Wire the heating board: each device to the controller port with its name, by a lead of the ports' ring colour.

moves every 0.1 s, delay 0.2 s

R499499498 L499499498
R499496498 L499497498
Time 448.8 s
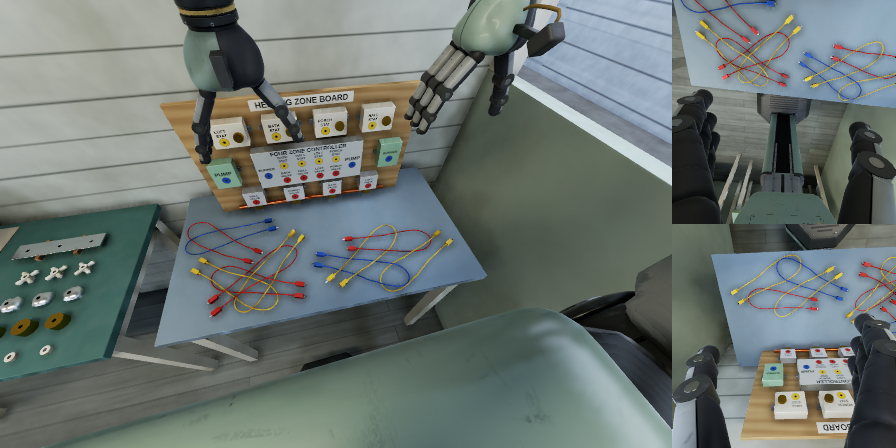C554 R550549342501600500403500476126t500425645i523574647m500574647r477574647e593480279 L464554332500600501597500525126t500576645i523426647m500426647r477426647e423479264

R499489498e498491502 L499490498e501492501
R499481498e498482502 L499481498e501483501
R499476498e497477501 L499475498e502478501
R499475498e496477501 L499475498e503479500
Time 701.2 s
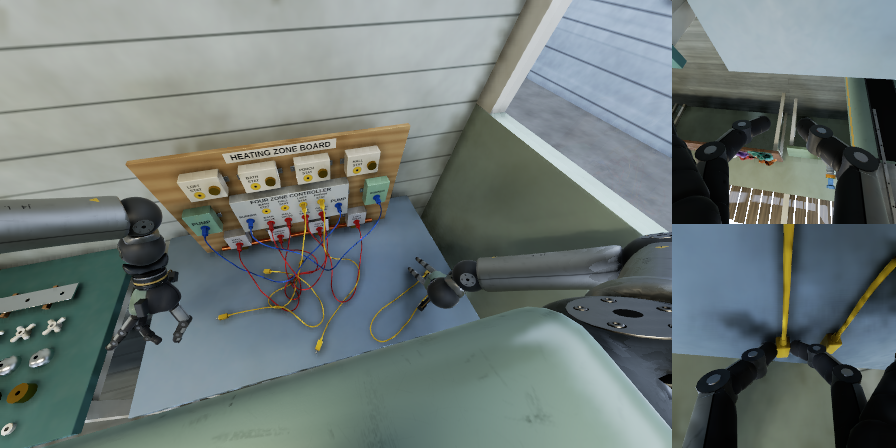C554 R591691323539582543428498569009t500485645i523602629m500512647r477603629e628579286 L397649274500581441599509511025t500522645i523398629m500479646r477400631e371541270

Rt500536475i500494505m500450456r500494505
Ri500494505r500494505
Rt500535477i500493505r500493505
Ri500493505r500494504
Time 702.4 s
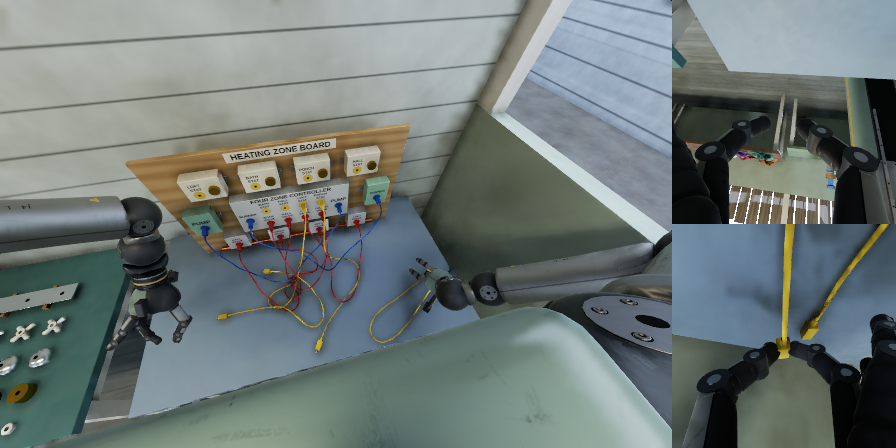C554 R587684324527582551416494554006t500487643i523585642m500511646r477584642e632570284 L397649274499581441599509511025t500522645i523398629m500479646r477400631e371541270

R470463515504464505500
R466461517503463505500i500499500m500450455
R462460518501464505500i500499500
R459459520500468504500i500498501
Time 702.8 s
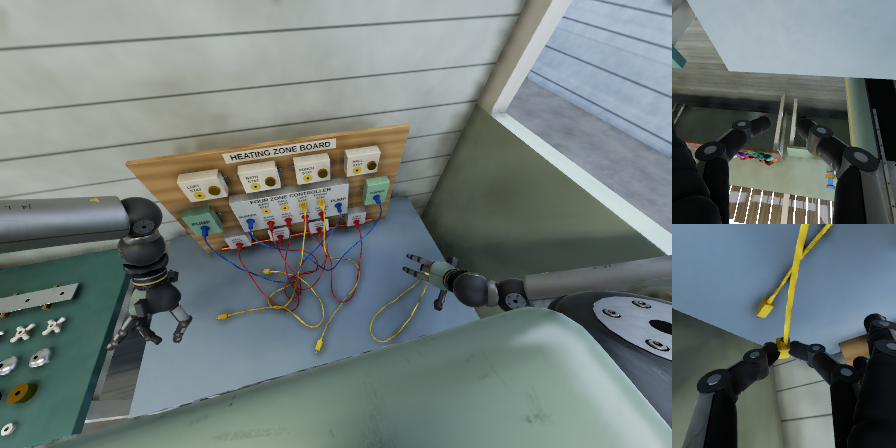C554 R575670330494580560401487508006t500487643i523580645m500511646r477578645e638558272 L397649274500581441599509511025t500522645i523398629m500479646r477400631e371541270

R456457522499475503500
R454456523499485502500
R451454525500492501500
R450454526
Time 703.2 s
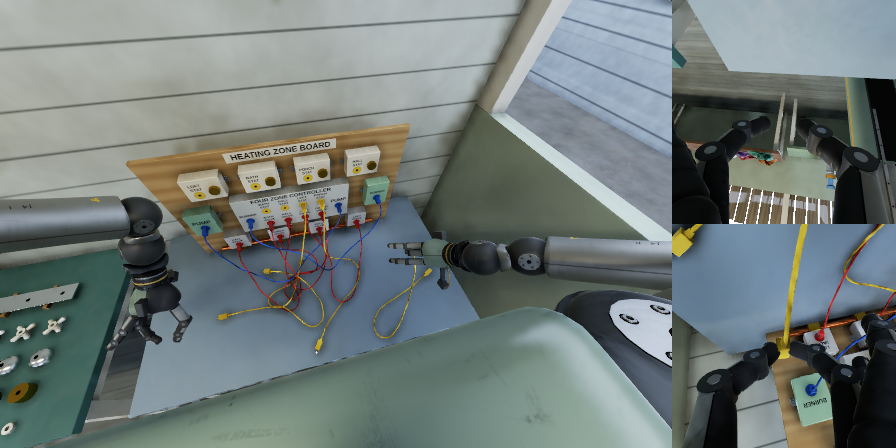C554 R559655338467579552407481470006t500487643i523578645m500511646r477578645e639555270 L397649275499581441599509511025t500522645i523398629m500479646r477400631e371541270

R451454527
R453455528e469496558
R455454529e464489557
R462456529e464487550
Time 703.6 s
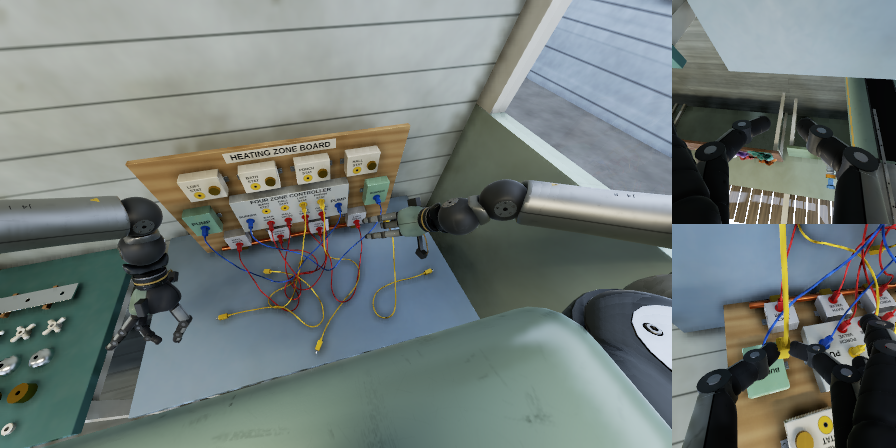C554 R538635350463578550409480463006t500487643i523578645m500511646r477578645e633557287 L397649274499581441599509511025t500522645i523398629m500479646r477400631e371541270

R471464523e470489536 Le500500501
R484475516499501499500
R494485508
R500495502500500500500
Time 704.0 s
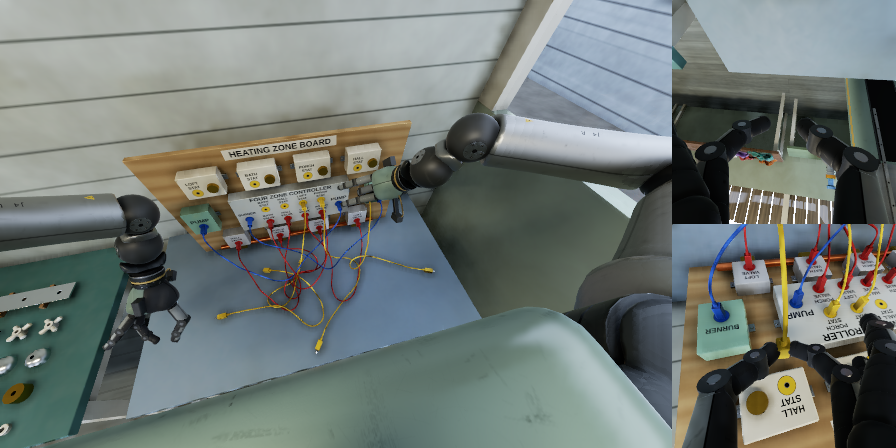C554 R520615363463579550409480463006t500487643i523578645m500511646r477578645e618550308 L398648274500581441599509511025t500522645i523398629m500479646r477400631e371540269

R501498500
hold
R500500499
hold
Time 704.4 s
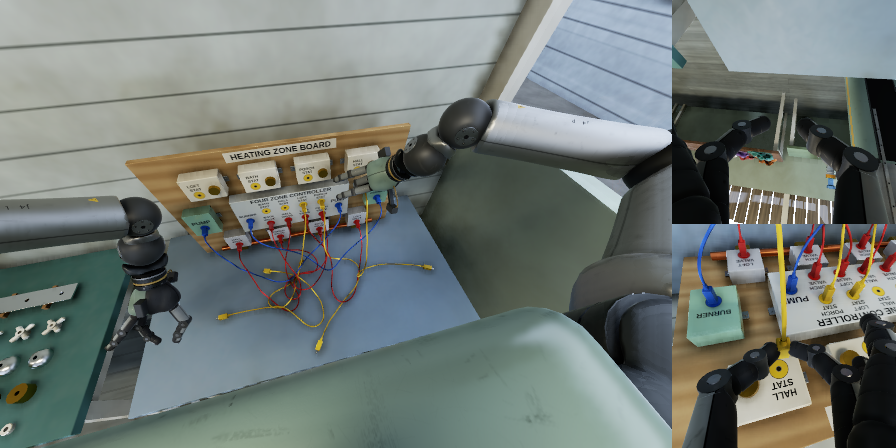C554 R519613365464579549409481464006t500487643i523578645m500511646r477578645e617550309 L397649274499581441599509511025t500522645i523398629m500479646r477400631e371541270

hold
hold
hold
hold
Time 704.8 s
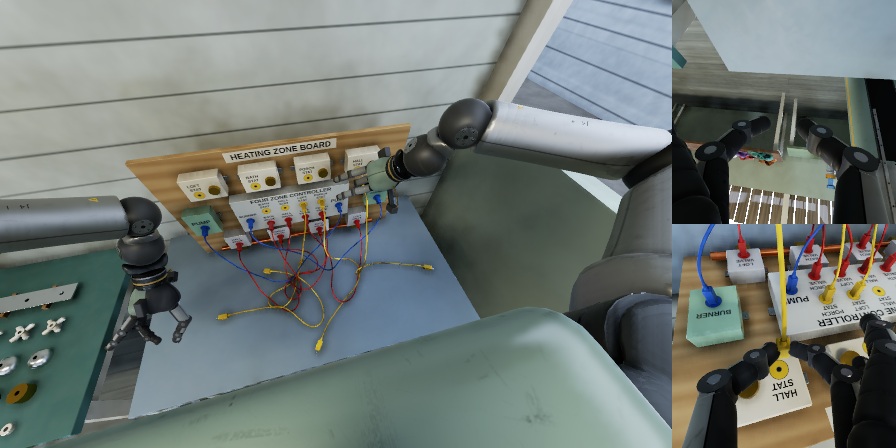C554 R519613365464579549409481464006t500487643i523578645m500511646r477578645e617550309 L397649274500581441599509511025t500522645i523398629m500479646r477400631e371541269

hold
hold
hold
hold
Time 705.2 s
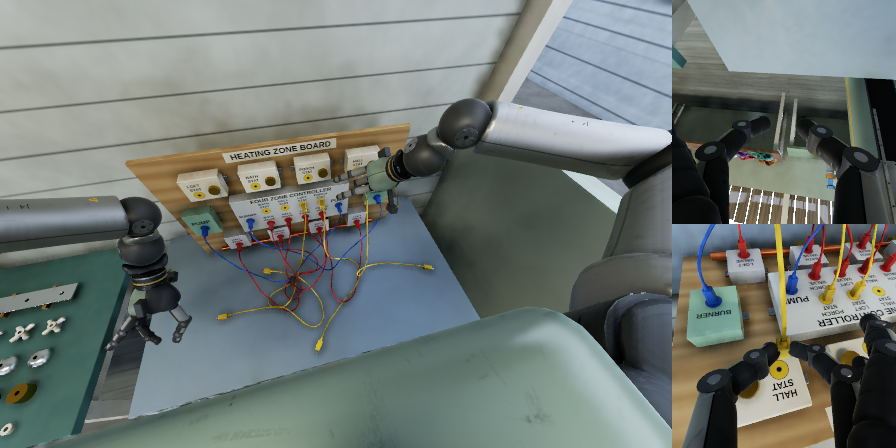C554 R519614365464579549409481464006t500487643i523578645m500511646r477578645e617550309 L397649274500581441599509511025t500522645i523398629m500479646r477400631e371541269

hold
hold
hold
hold
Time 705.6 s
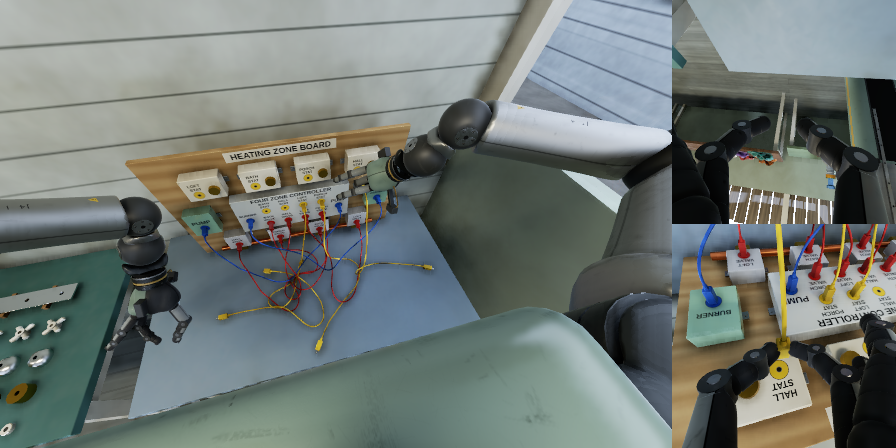C554 R519614365464579549409481464006t500487643i523578645m500511646r477578645e617550309 L397649274500581441599509511025t500522645i523398629m500479646r477400631e371541269

hold
R500497503
R500496508
R499495511500501500500
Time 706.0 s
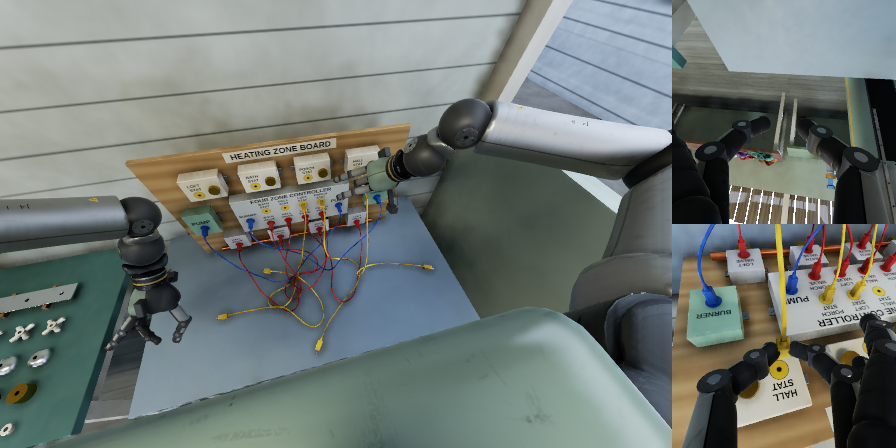C554 R519613365464579549409481464006t500487643i523578645m500511646r477578645e617550309 L397649274500581441599509511025t500522645i523398629m500479646r477400631e371541269

R499495511
R499496510
R499497508
R499498505
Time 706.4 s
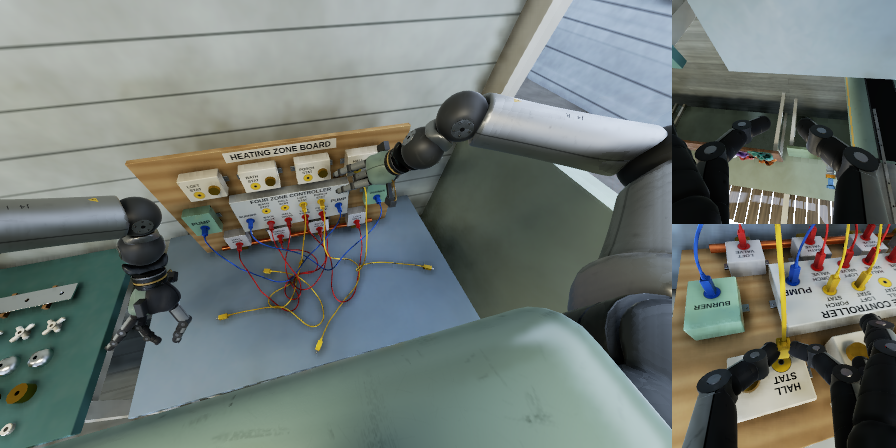C554 R519612370464579550408480465006t500487643i523578645m500511646r477578645e615550311 L397649274500581441599509511025t500522645i523398629m500479646r477400631e371541269

R499499503
R499499504
R499499504
R498499505
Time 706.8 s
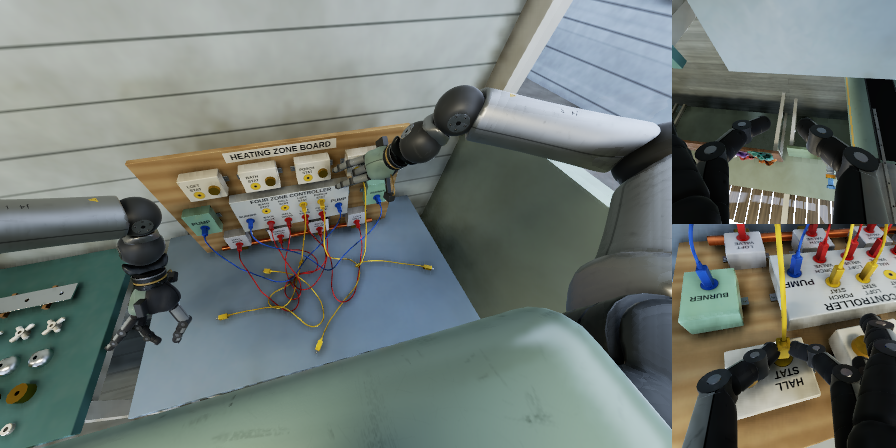C554 R519612373464579550408481465006t500487643i523578645m500511646r477578645e614550312 L397649274500581441599509511025t500522645i523398629m500479646r477400631e371541269

R498500506
R498500507
R497500508
R497500509
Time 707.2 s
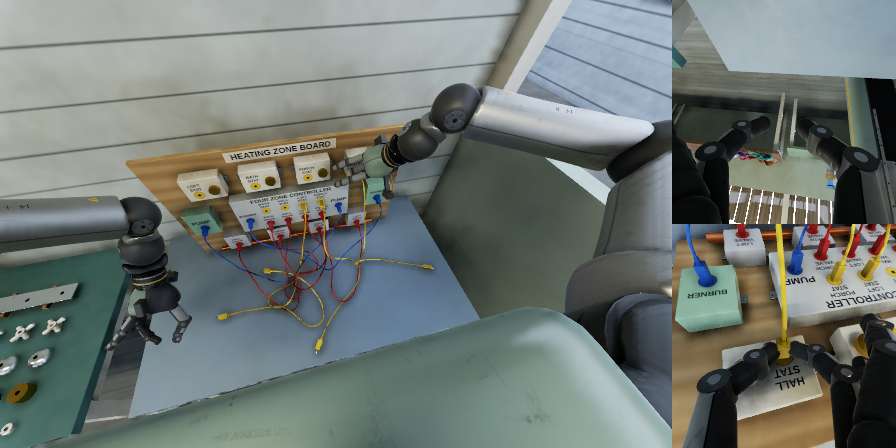C554 R518612375464579549409481464006t500487643i523578645m500511646r477578645e613550314 L397649275499581441599509511025t500522645i523398629m500479646r477400631e371541270

R497500509
Rt500533478
Rt500534477m500450456
hold
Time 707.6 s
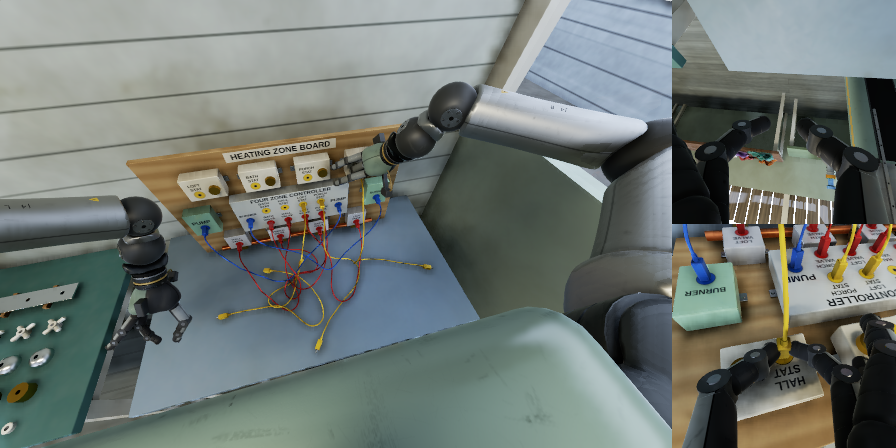C554 R517612377464579549409481464006t500488643i523578645m500511646r477578645e611550315 L397649275499581442599509511025t500522645i523398629m500479646r477400631e371541271

hold
R499500504
R500499500
R501499498
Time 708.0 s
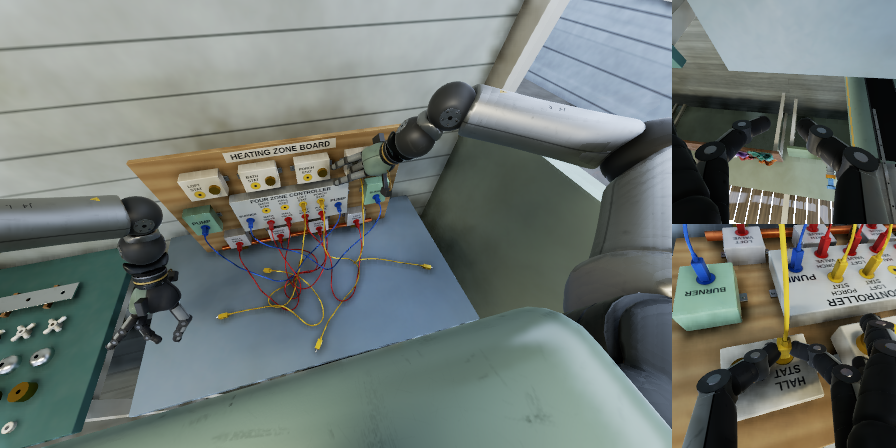C554 R517612377464579549409481464006t500488642i523578645m500512646r477578645e611550315 L397649275499581441599509511025t500522645i523398629m500479646r477400631e371541272

R501499496
R501499495
hold
hold
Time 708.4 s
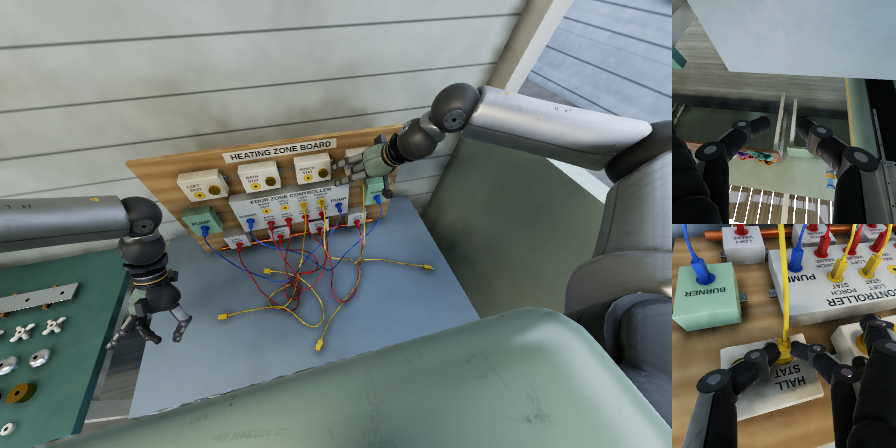C554 R518612375464579550408480465006t500488643i523578645m500512646r477578645e613550313 L397649274500581441599509511025t500522645i523398629m500479646r477400631e371541270

R501499497t500527485m500458470
R500499498t500510496m500483493
Rt500499500m500499500
Rm500500499
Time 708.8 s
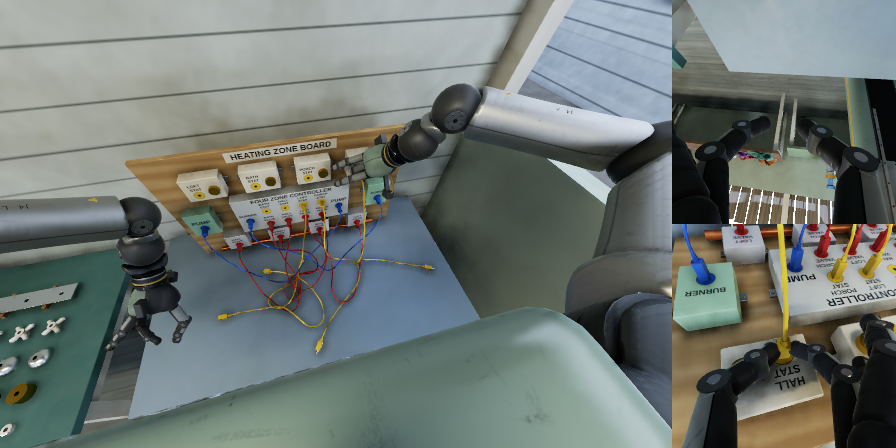C554 R518612375464579550408481465007t500487643i523578645m500512646r477578645e613550312 L397649274500581441599509511025t500522645i523398629m500479646r477400631e371540269

Rt500500499m500500499
Rt500500499
Rt500498499m500501499
Rt500494501i500508496m500506500r500508496
Rt500491501i500514492m500507500r500514492
